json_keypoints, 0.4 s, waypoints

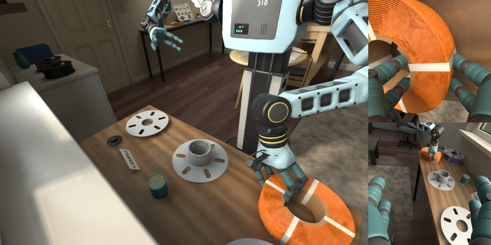R 332 -308 301, 24 93 -29, 96 -17 23, 112, tips 19 -66 131, 19 66 131, -19 66 131, -19 -66 131. L 513 312 45, 9 35 -93, -24 -90 -37, 51, tips 19 34 130, 19 -33 131, -19 -34 131, -19 34 131. Camera 847 344 478, -52 -61 -60, -71 70 -9
{"right": {"points": [304.2, -419.0, 335.9, 269.3, -296.5, 285.9, 395.5, -319.0, 315.8], "thumb": [18.6, -65.9, 131.2], "index": [18.6, 65.7, 131.2], "middle": [-18.6, 65.7, 131.2], "ring": [-18.6, -65.7, 131.2]}, "left": {"points": [502.5, 269.1, 156.7, 505.0, 280.0, 32.1, 521.9, 343.4, 58.0], "thumb": [18.8, 34.0, 130.0], "index": [18.6, -32.8, 130.8], "middle": [-18.6, -33.7, 131.0], "ring": [-18.6, 33.9, 130.8]}}

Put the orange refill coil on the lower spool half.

{"right": {"points": [304.2, -418.4, 336.0, 269.5, -295.9, 285.8, 395.7, -318.5, 316.1]}, "left": {"points": [490.8, 265.0, 196.0, 497.7, 282.3, 74.2, 516.7, 330.8, 95.1], "thumb": [18.6, 4.0, 120.9], "index": [18.6, 10.1, 111.9], "middle": [-18.6, 10.2, 112.0], "ring": [-18.6, -10.6, 112.0]}}
